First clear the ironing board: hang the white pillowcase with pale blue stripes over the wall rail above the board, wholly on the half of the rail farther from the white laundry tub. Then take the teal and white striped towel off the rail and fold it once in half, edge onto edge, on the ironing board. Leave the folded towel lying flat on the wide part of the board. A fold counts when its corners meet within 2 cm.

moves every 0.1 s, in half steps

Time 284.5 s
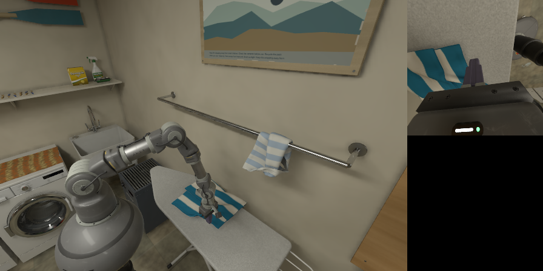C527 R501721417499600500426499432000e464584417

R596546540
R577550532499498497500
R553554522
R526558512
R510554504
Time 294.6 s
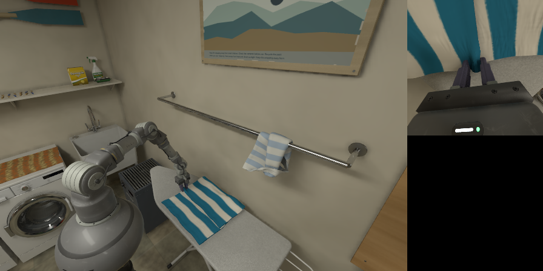C527 R457735494503600503422504437029e419603467

R513500509500500500490
R511500509500500500491
R509498508500500500491
R507500504501500498491
R505500503501500498491
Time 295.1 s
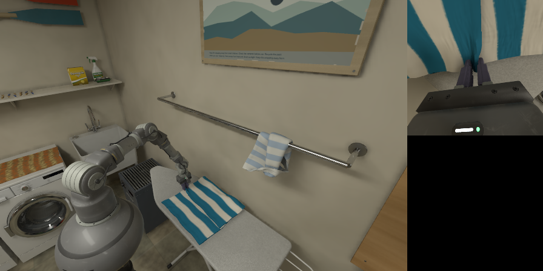C527 R459735496503600503422504437007e419605467

R502500501500500500495
R502496501500500500495
R496488495500500500495
R488478490
R481470485
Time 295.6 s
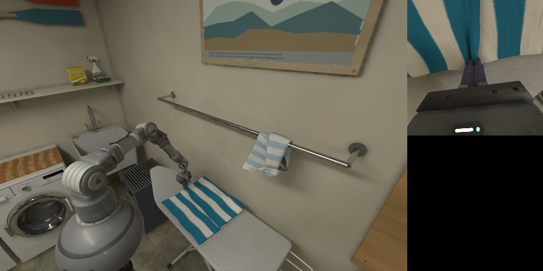C527 R459733495503600503422504437005e419603467

R481470485
R488480490
R494490494500500500490
hold
hold
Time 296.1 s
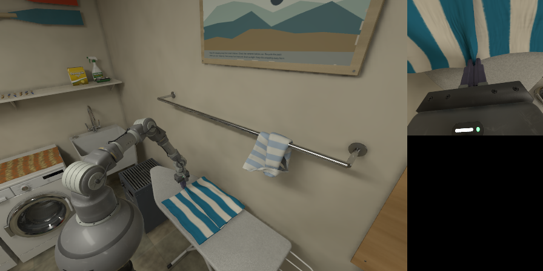C527 R456729493503600503422505437005e419598467

hold
hold
hold
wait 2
R480496483500498500500
R460494462499496502500
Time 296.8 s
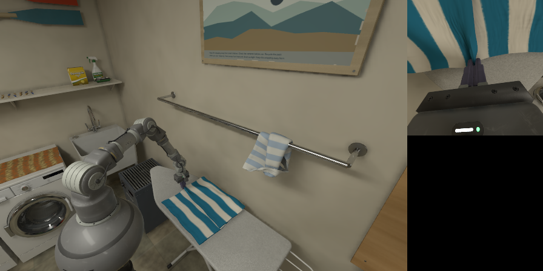C527 R455729492503600503423504437004e419597467

R438490444499494502500
R429488436499494502500
R424490433497494501500
R424492430497494501500
R429500436497494501500
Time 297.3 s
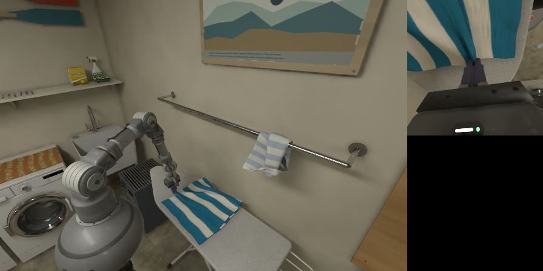C527 R440727479503600503426504433004e421587464

R440510442
R449522451
R453528455
R457530460
R462528466502498501511
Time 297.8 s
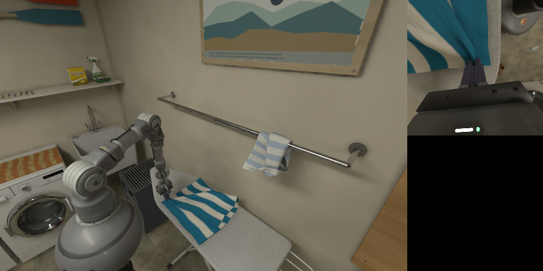C527 R429732469503600502427503432004e427588461

R475520477e533522485
Re520512491
R496504495
R498500499
hold
hold
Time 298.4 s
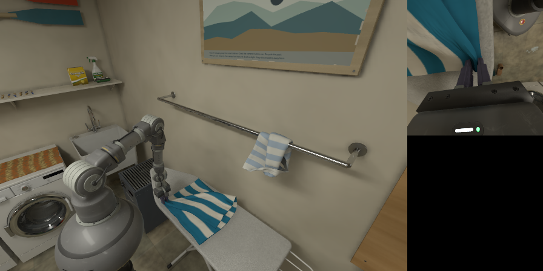C527 R427734466502600503427504432016e431591459

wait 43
R500500500500500500515
R498500499
R497500498500500500531
R493500496
R493498493e505500496
R490498489e509500494
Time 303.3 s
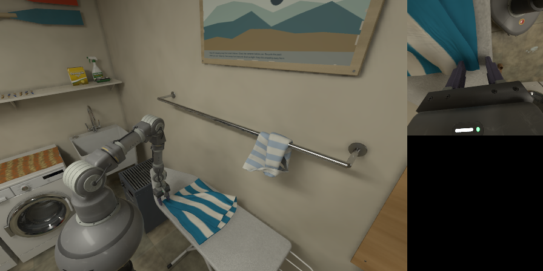C527 R426734466502600503427504432047e432591459

R489498488e509500494
R485500486e508502495
R487496487e508498495
R489472491e499472494
R497440493e487440491
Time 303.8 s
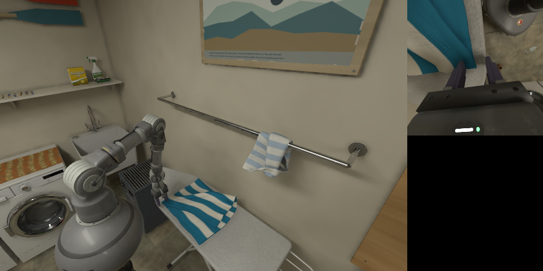C527 R423732463502600503427504432047e433590457

R506412494e476412485
R519404489497500501500e475402477
R551422473e499420464
R582448457497502501497
R610474442499502502497
